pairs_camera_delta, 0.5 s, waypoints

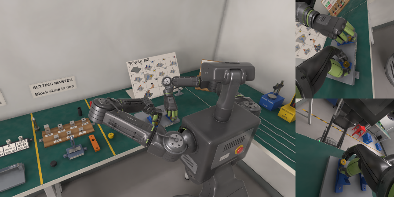R 153 114 1308, -2 83 56, 22 55 -81, 29, tips 17 25 124, 24 69 125, 6 69 125, -10 41 66, -22 40 59. L 50 148 1257, -3 83 56, -49 48 -73, 29, tips 15 -25 124, 24 -69 126, 7 -69 125, -10 -40 66, -22 -39 59. Base. Camera 882, 2 -82 -57

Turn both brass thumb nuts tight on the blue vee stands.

R: position x=+0 y=+0 z=+1 rotation rx=+0.5 ry=-16.0 rz=-10.6 grip=+2 thumb thumb_x=-6 thumb_y=-2 thumb_z=+0 index index_x=+0 index_y=+0 index_z=+0 middle middle_x=+1 middle_y=+1 middle_z=+0 ring ring_x=+0 ring_y=-1 ring_z=+0 little little_x=+0 little_y=+0 little_z=-1 | L: position x=+0 y=-2 z=+1 rotation rx=+0.1 ry=-1.9 rz=-1.5 grip=-1 thumb thumb_x=+0 thumb_y=-1 thumb_z=+0 index index_x=+0 index_y=+0 index_z=+0 middle middle_x=+0 middle_y=+0 middle_z=+0 ring ring_x=+0 ring_y=+0 ring_z=+0 little little_x=+1 little_y=+1 little_z=+0 | base forward=+0 left=+0 turn_left=-0.1
